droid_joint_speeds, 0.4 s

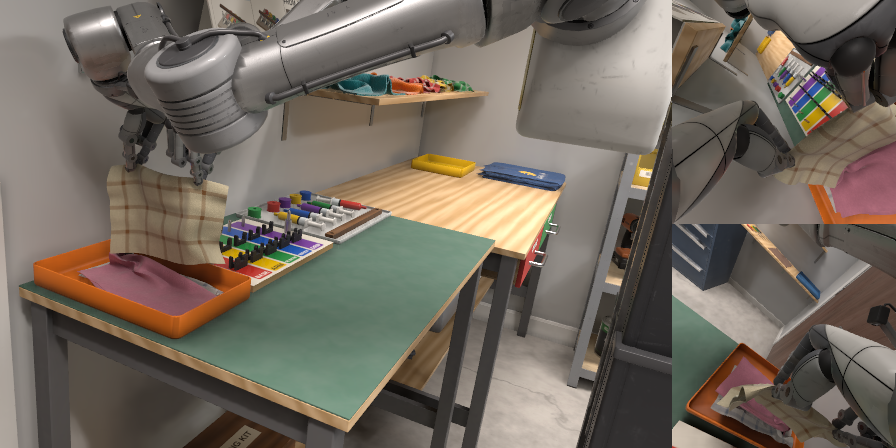R joints 99 17 -122 75 -13 15 106, 599 179 210, 10 1 -99, 1 100 1, 0, tips 15 31 134, 20 43 131, 7 49 68, -11 47 60. L joints 51 36 -37 80 81 -71 -58, 742 162 209, 22 0 -97, 0 100 0, 0, tips 17 -41 135, 18 -55 135, 7 -48 68, -11 -46 60. Torso joints 858. Base. Camera 11 885 434, 40 -87 -29, -89 -45 11

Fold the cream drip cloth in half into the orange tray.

[-0.03, 0.22, 0.00, 0.21, -0.07, -0.05, -0.07, 1.00, 0.000, 0.000, 0.000, 0.000, 0.000, 0.000, 0.000, 0.000, 0.000, 0.000, 0.000, 0.000, 0.04, -0.12, -0.06, 0.02, -0.11, 0.04, 0.15, 1.00, 0.000, 0.000, 0.000, 0.000, 0.000, 0.000, 0.000, 0.000, 0.000, 0.000, 0.000, 0.000, 0.000, 0.000, 0.000, 0.000]
